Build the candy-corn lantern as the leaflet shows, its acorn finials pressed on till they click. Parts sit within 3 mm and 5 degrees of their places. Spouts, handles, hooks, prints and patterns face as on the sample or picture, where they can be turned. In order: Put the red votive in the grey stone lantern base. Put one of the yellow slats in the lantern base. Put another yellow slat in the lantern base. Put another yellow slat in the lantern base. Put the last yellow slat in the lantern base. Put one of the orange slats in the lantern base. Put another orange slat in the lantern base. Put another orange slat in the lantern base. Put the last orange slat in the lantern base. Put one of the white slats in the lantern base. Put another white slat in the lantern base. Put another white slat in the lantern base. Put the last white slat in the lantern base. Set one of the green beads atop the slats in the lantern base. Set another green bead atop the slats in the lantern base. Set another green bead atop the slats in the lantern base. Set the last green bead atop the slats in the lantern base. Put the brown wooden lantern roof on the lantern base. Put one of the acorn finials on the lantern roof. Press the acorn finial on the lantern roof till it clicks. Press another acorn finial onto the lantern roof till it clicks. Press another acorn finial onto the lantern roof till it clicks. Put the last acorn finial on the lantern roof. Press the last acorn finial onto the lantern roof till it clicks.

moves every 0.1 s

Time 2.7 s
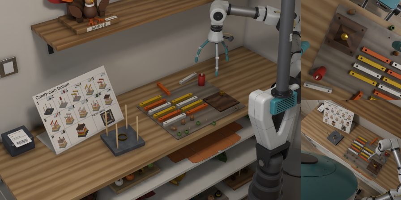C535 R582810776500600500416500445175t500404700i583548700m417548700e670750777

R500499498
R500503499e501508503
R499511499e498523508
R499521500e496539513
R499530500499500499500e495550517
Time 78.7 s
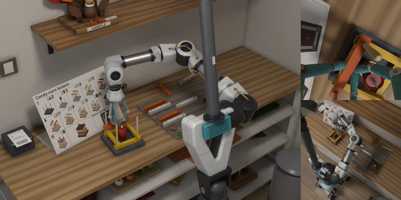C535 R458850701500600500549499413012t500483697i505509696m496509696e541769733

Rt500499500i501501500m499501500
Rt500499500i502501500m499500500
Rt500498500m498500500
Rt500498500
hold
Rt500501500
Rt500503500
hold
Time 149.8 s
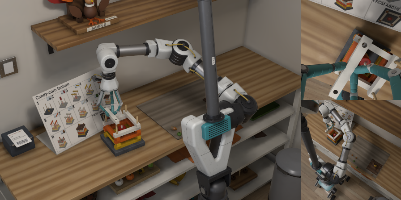C535 R454822683500600500585500552010t500485698i503509696m497509696e534761720

R500519499
R500528499
R500535499t500533486i468476480m532476480
R501535499t500512496i488491495m512491495
R500528499t500499500i501500500m499500500
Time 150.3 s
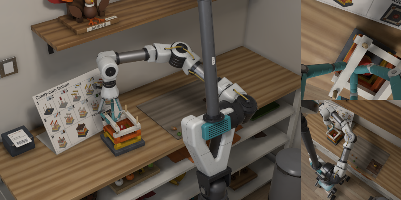C535 R454834683500600500585500552011t500484698i504509697m496509697e534766723

R500517499t500499500i501501500m499501500
Rt500499500i501501500m499501500
Rt500499500i501500500m499500500
R501500499t500495500i507502500m493502500
Rt500492500i511502501m489502501
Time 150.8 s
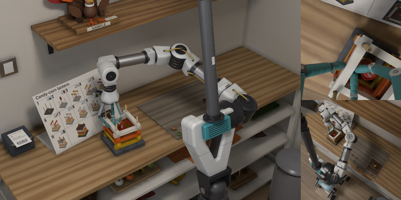C535 R454838683500600500585500552018t500480698i507511697m493511697e533768724

R502499499t500493501i512501502m489501502
Rt500498501i508500502m492500502
Rt500502501
Ri502500500m497500500
R500499499
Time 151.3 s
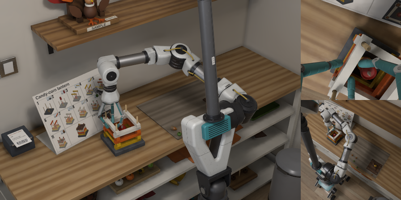C535 R454838684500600500585500552034t500476700i520512699m480512699e534768724

Ri501500500m499500500
hold
R500492499t500502499i500499500m500499500
R500480499t500510497i489493497m511493497
R505467500500498500500t500502500i499499500m501499500
R514456502500496500500t500507498i491495497m509495497
